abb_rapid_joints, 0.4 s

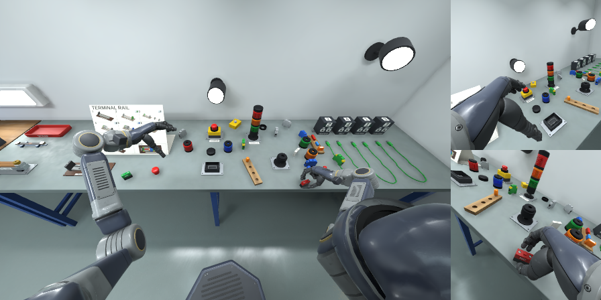R joints 75 34 -21 55 56 -83 -60, 399 -527 841, 5 32 -95, 100 7 7, 34, tips 15 22 124, 24 71 126, 6 71 125, -10 40 66, -21 39 59. L joints 6 41 5 82 54 -86 -19, 588 93 1101, 3 -61 -79, -81 45 -37, 96, tips 15 12 123, 21 -106 124, 4 -106 125, -13 -107 122, -28 -104 102. Torso joints 657. Base. Camera 111 -22 1518, 66 -17 -73, -25 -97 0
T_ROB_R: MoveAbsJ [75.0,34.3,-20.9,54.9,56.1,-83.1,-60.3], vmax, fine, tool0;
T_ROB_R: g_MoveTo 33.7;
T_ROB_R: Set_thumb [14.9,22.4,124.4];
T_ROB_R: Set_index [23.7,70.6,125.8];
T_ROB_R: Set_middle [5.9,71.5,125.3];
T_ROB_R: Set_ring [-10.0,40.1,66.2];
T_ROB_R: Set_little [-20.9,39.0,59.4];
T_ROB_L: MoveAbsJ [6.2,40.9,5.0,82.3,54.0,-86.3,-19.3], vmax, fine, tool0;
T_ROB_L: g_MoveTo 96.0;
T_ROB_L: Set_thumb [15.0,11.9,123.1];
T_ROB_L: Set_index [21.1,-105.6,124.2];
T_ROB_L: Set_middle [4.0,-106.2,125.3];
T_ROB_L: Set_ring [-12.6,-106.9,121.5];
T_ROB_L: Set_little [-28.1,-104.4,102.2];
Set_torso [656.7];
Set_base [0.0,0.0,0.0];

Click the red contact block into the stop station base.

T_ROB_R: MoveAbsJ [75.0,34.3,-20.9,55.1,56.1,-83.1,-60.2], vmax, fine, tool0;
T_ROB_R: g_MoveTo 21.4;
T_ROB_R: Set_thumb [14.9,28.4,124.4];
T_ROB_R: Set_index [23.7,63.6,125.8];
T_ROB_R: Set_middle [5.9,66.5,125.3];
T_ROB_R: Set_ring [-10.2,40.4,65.7];
T_ROB_R: Set_little [-20.5,39.0,59.0];
